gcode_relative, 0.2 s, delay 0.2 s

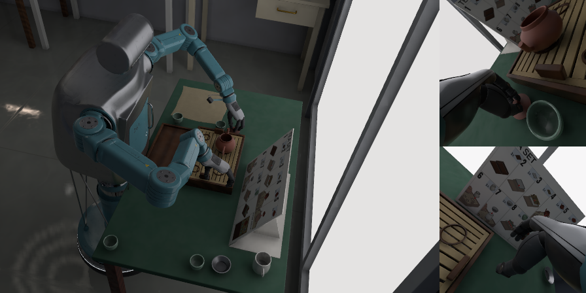R 479 -78 121, 0 0 -100, 100 -4 0, 69, tips 15 5 124, 21 88 125, 4 89 125. L 477 330 31, 0 0 -100, -87 50 0, 8, tips 15 -32 125, 22 -55 126, 4 -55 125. Base. Camera 602 -1047 1280, -9 70 -71, 97 21 8

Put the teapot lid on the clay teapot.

T2 G91 G1 X-0.7 Y0.4 Z10.7 A0.0 B0.0 C0.0 S0.0
